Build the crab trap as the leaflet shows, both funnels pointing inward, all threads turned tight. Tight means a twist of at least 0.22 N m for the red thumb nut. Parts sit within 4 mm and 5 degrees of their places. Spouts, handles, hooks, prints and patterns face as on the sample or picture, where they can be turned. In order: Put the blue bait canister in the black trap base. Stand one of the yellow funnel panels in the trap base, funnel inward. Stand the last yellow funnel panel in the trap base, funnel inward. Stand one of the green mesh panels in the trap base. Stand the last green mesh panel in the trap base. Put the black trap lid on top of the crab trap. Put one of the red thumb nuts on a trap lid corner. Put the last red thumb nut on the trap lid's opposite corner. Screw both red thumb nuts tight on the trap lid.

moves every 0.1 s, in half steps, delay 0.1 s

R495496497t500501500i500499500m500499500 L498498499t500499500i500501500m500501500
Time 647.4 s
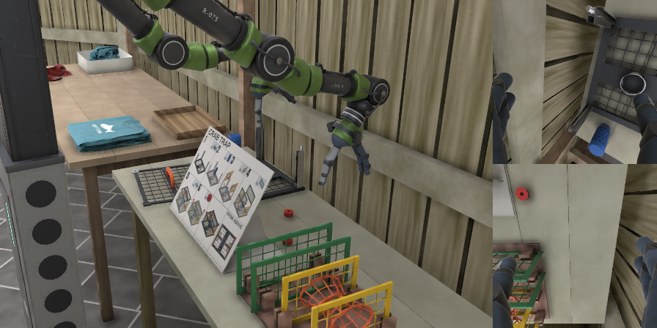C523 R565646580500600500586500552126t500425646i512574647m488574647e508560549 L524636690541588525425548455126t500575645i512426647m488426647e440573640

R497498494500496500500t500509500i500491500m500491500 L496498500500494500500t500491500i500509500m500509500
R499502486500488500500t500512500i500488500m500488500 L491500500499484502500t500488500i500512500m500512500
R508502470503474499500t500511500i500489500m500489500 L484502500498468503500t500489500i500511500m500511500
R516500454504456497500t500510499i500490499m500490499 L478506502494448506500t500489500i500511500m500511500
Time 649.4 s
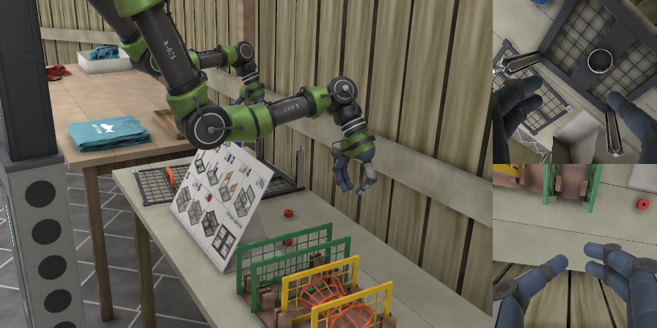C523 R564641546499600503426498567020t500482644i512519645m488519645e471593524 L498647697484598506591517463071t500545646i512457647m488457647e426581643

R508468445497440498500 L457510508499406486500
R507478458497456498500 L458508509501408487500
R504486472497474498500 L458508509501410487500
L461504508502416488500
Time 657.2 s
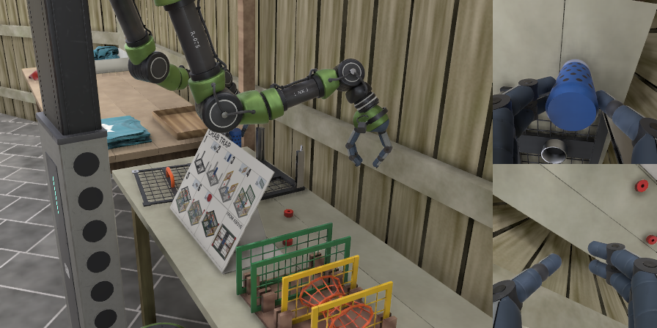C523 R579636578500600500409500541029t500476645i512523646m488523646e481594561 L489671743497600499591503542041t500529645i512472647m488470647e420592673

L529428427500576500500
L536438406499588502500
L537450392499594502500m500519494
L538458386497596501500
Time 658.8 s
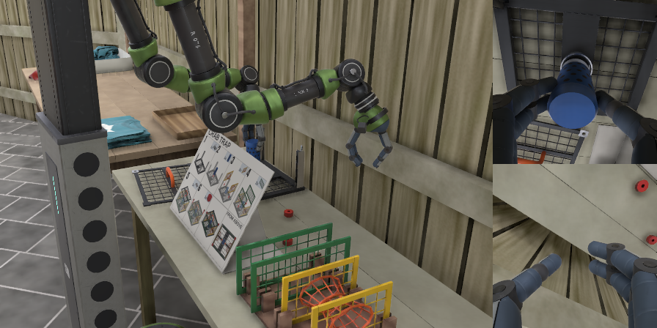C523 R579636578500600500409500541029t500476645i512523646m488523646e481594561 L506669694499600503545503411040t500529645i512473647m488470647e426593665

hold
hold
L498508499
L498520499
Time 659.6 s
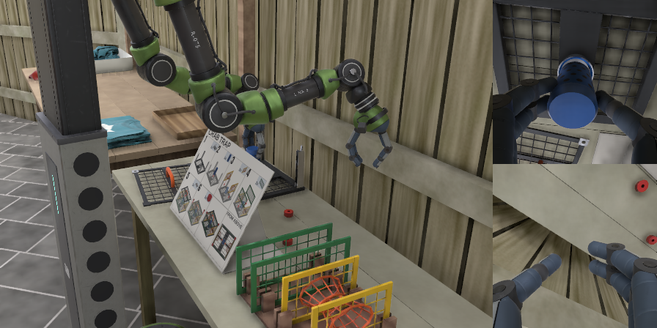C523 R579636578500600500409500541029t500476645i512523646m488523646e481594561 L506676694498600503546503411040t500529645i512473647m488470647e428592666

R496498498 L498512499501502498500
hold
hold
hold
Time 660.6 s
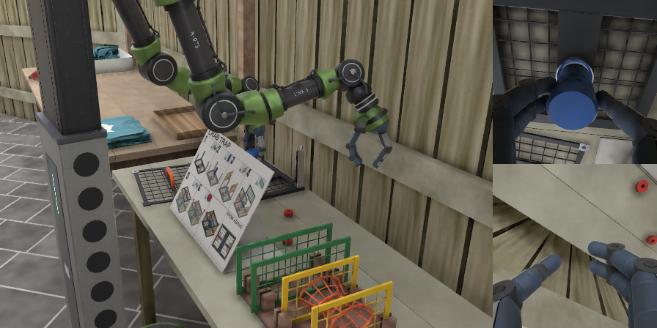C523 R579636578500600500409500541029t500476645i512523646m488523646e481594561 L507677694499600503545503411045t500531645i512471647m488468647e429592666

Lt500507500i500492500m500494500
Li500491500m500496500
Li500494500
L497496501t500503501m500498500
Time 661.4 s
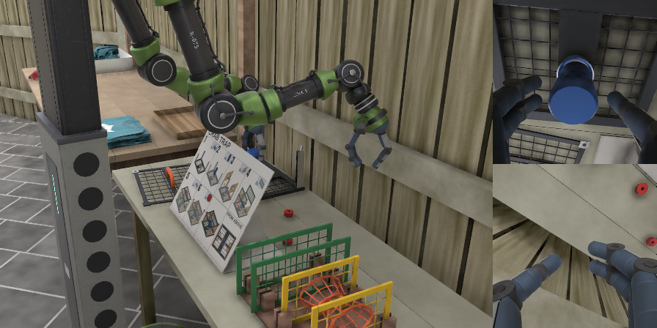C523 R578636575500600500409500542029t500476645i512523646m488523646e479595560 L506673694499600503545503411077t500547646i512454647m488454647e427592665

R450508397503520504500 L497390501498474499500
R442510377503528504500 L499374506498454499500
R439514363502532505500 L496358516498432499500
R437516358503536506500 L496346528498418499500
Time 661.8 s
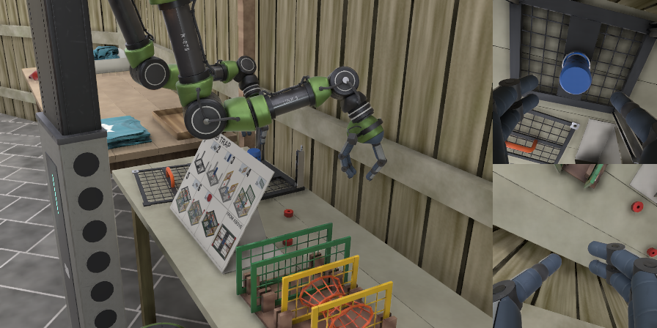C523 R569638555498600502416497555029t500476645i512523646m488523646e470597555 L506653695499600503564503423079t500549646i512453647m488452647e421594662

R435518357503536506500 L488340542498408499500
R433520358503536506500 L482342554496402498500
R429522360502536505500 L474346559496402498500
R428524362504536505500 L471350557499406497500
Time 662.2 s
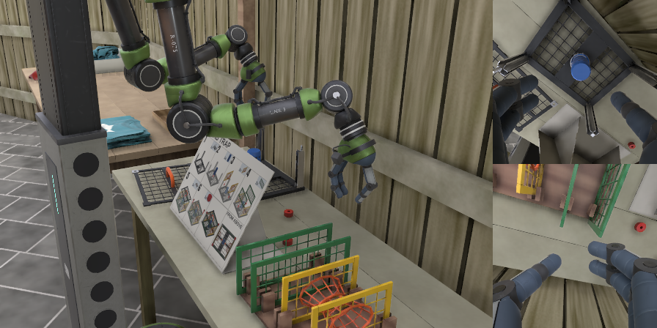C523 R557642531495600505430492571029t500476645i512523646m488523646e463598553 L504626703499600500595501469080t500549646i512452647m488452647e419595662

R425528363503536504500 L474366547499420497500
R425534367504536505500 L480386537500434500500
R429540381503534504500 L486416525500452500500
R439544400503530504500 L491442516500468500500
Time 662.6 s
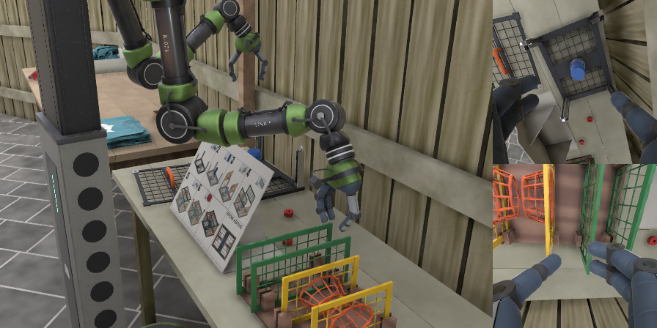C523 R545647508494599510447488584029t500476645i512523646m488523646e460598552 L500605710500600500599500511080t500549646i512452647m488452647e422594665

R456550430502522501500 L495468509500482500500
R473554458502516501500
R486550481
R493542492
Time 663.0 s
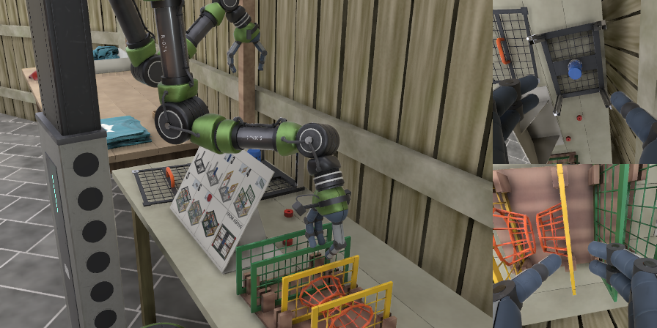C523 R539656499494599512457486589029t500476645i512523646m488523646e460598551 L500601711500600500598500519080t500549646i512452647m488452647e424593666

R496526498
hold
hold
hold
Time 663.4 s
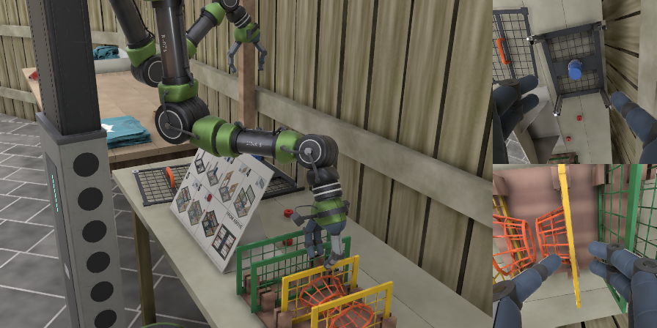C523 R539660498494599512457487589029t500476645i512523646m488523646e460598551 L500601711500600500598500519080t500549646i512452647m488452647e424593666

R497500501
hold
hold
L497500501
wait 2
R500510500t500504500i500495500m500495500
R500522500501500503500
R500530500t500504500i500495500m500495500
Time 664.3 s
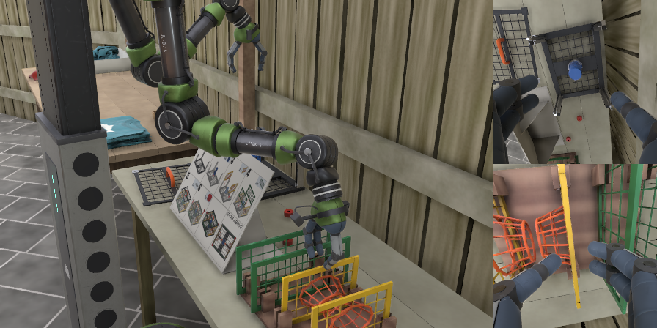C523 R539661499494599512457487589026t500478645i512521647m488521647e461598551 L500601711500600500598500519080t500549646i512452647m488452647e424593666

R500530500t500504500i500495500m500495500
R498522499t500504500i500495500m500495500
Rt500504500i500495500m500495500 L496498500
Rt500504500i500495500m500495500
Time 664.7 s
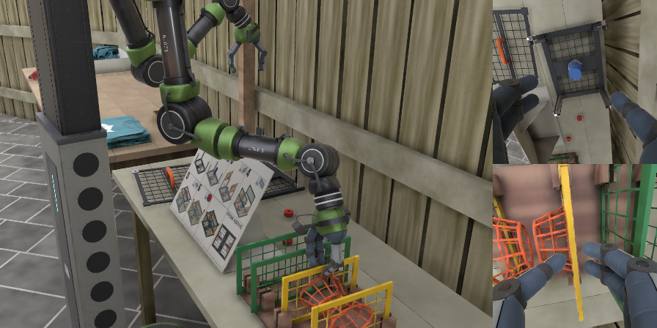C523 R540666498493599512457486589015t500483645i512515647m488515647e462598550 L500601711500600500598500519080t500549646i512452647m488452647e424593666

Rt500504500i500495500m500495500
Rt500504500i500495500m500495500
Rt500504500i500495500m500495500
Rt500504500i500495500m500495500
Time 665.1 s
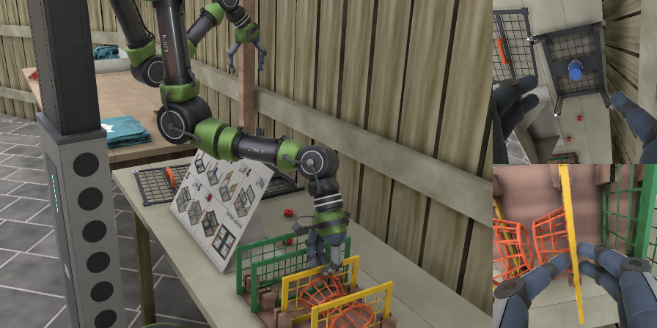C523 R539666498493599512457486589005t500487645i512509647m488510647e462598550 L500601711500600500598500519080t500549646i512452647m488452647e424593666

Rt500505498i500496498m500496498
Rt500517491i500486493m500486493
R498498499t500527482i500478487m500478487
R498486499t500530480i500475486m500475486
R498468499i500475486m500475486
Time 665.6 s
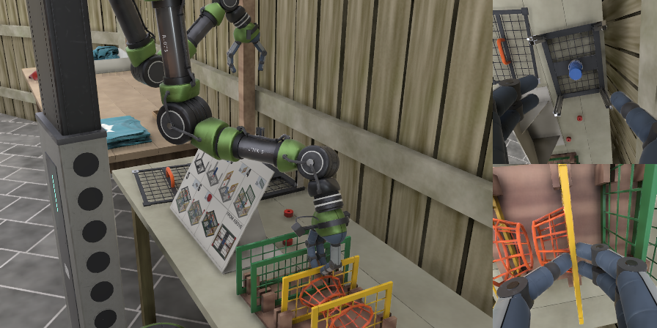C523 R539666498493599512457486589000t500491644i512507646m488507646e461598551 L500601711500600500598500519080t500549646i512452647m488452647e424593666

R498440499t500528482
R500414500
R500392504
R503378511503500499500
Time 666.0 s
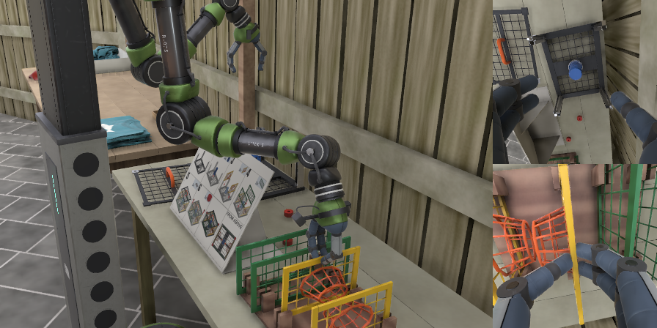C523 R540656498493599512457486589000t500491644i512507646m488507646e461598551 L500601711500600500598500519080t500549646i512452647m488452647e424593666

R511370526506508494500
R520366546511520488500
R527374575521536479500
R531386597530552471500
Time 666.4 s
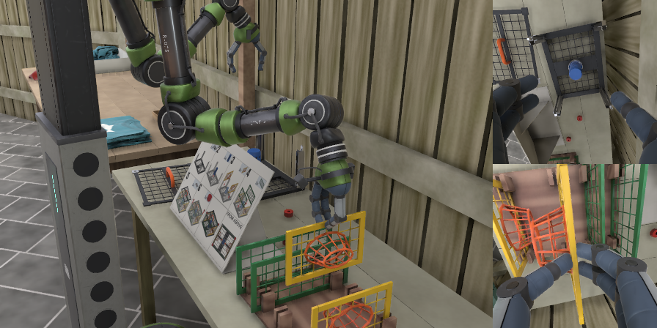C523 R542634504499599516463485592000t500491644i512507646m488507646e463598550 L500601711500600500598500519080t500549646i512452647m488452647e424593666

R529408621538562468500
R525426637542570469500
R515448650548574472500
R506462654552578476500
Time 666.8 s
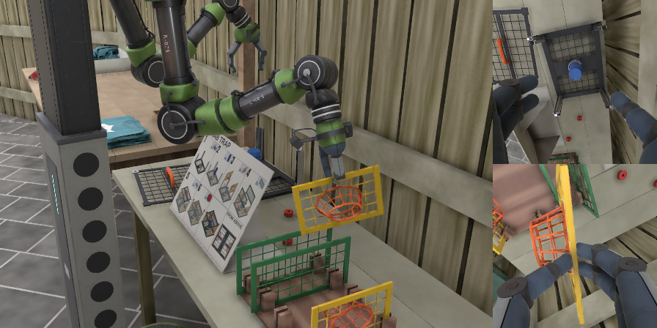C523 R548618525525591532493469595000t500491644i512507646m488507646e458598553 L500601711500600500598500519080t500549646i512452647m488452647e424593666

R495476657554580482500
R488486658554582489500
R479494658555584496500
R474498655556584501500
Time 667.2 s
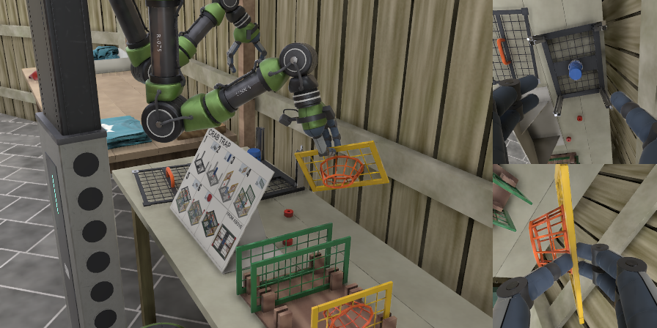C523 R549614552552576539530442576000t500491643i512507646m488507646e446597555 L500601711500600500598500519080t500549646i512452647m488452647e424593666

R469500652555584508500
R464502652554584514500t500527483i500475485m500474485
R460504651550584521500
R458506650547584526500
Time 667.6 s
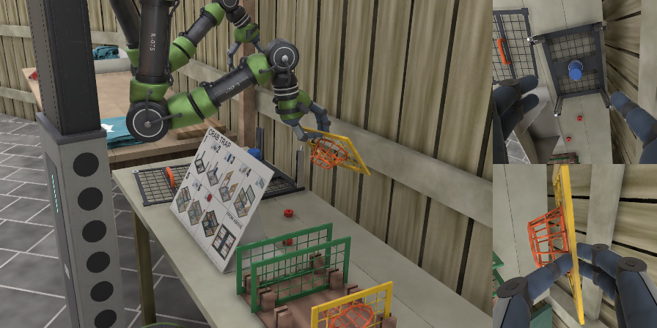C523 R544613578567568530560427531000t500491643i512507646m488507646e440597550 L500601712500600500598500519080t500549646i512452647m488452647e424593666

R455506651544584531500
R453504655541582537500
R451504658536582543500
R450502660531580547500
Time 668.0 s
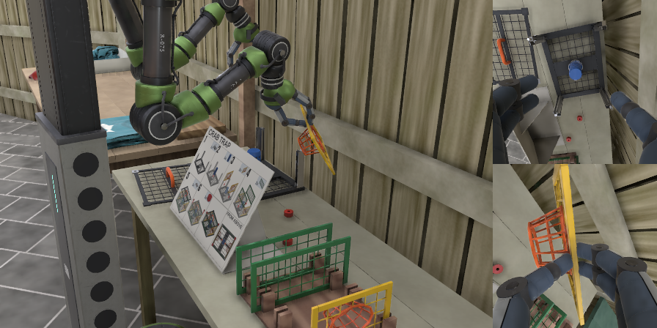C523 R537614604566574514575438479000t500491643i512507646m488507646e450598550 L500601711500600500598500519080t500549646i512452647m488452647e424593666

R451502663525578550500
R453502664519574552500
R455502665514570553500
R458504662508566552500
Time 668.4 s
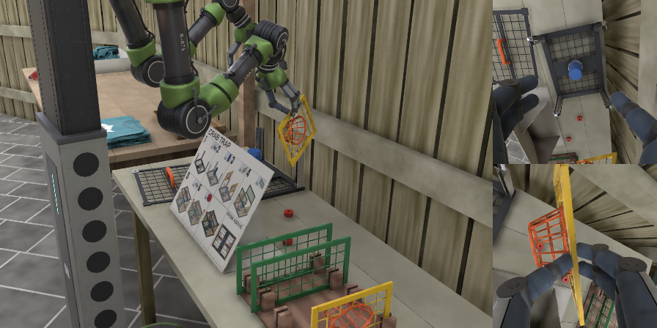C523 R529615631545589499570464438000t500491643i512507646m488507646e466597566 L500601712500600500598500519080t500549646i512452647m488452647e424593666

R465510650503558548500
R472516633500550541500
R481530601498540533500
R487538568497530526500
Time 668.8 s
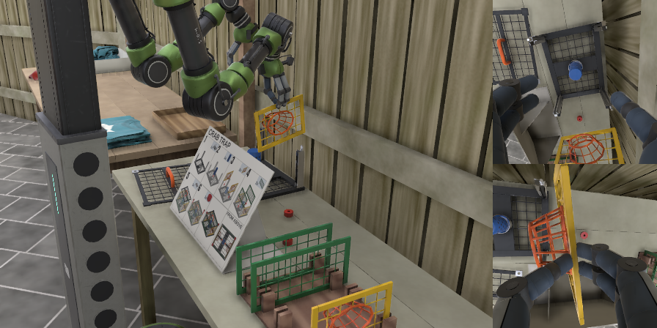C523 R523617656518598489552481417000t500491643i512507646m488507646e476591583 L500602712500600500598500519080t500549646i512452647m488452647e423593666

R494544536498520515500
R497540514501510507500
R498526504t500526484i500474485
R498512499 L499498497
